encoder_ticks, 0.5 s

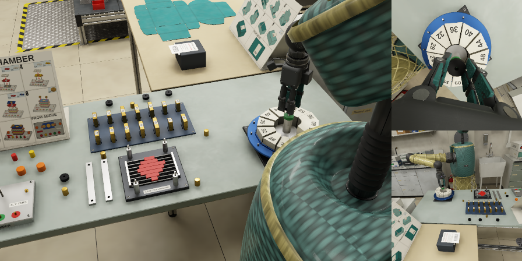R joints 129 73 52 127 99 83 -153, 561 -371 160, 0 0 -100, 39 -92 0, 35. Torso joints 648. Base. Camera -159 391 899, 66 -39 -64, -51 -86 -1
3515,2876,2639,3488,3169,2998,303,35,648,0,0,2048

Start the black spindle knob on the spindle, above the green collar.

3514,2880,2636,3492,3166,2998,300,26,648,0,0,2048
